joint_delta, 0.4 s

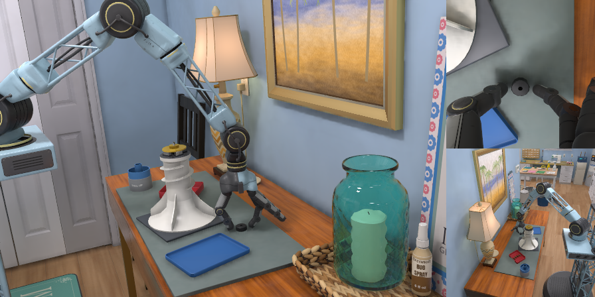R joints 40 55 8 95 -15 31 1, 644 -413 798, 0 0 -100, 92 -39 -1, 45, tips 0 -36 176, 30 122 159, 0 33 178, -30 125 157. Torso joints 561. Camera -22 -1596 1414, 45 85 -26, 87 -49 -8

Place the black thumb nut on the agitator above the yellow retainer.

R499503499499500496501481t500508499i500501499m500489498r500500501
